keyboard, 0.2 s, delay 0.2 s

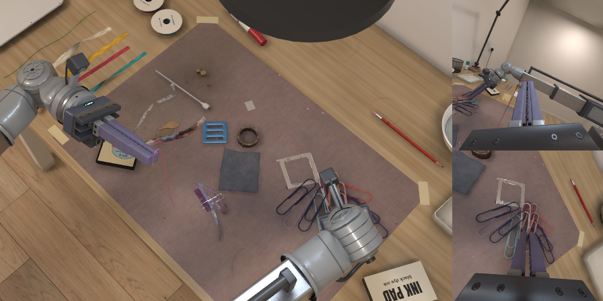R 212 1018 398, 10 86 50, 95 -23 21, 6. L -110 779 391, 78 -14 -61, -59 -50 -63, 1. Camera 1046, 0 89 46, 100 -1 0

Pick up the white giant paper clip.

R> f1 w1 z2 L> z4
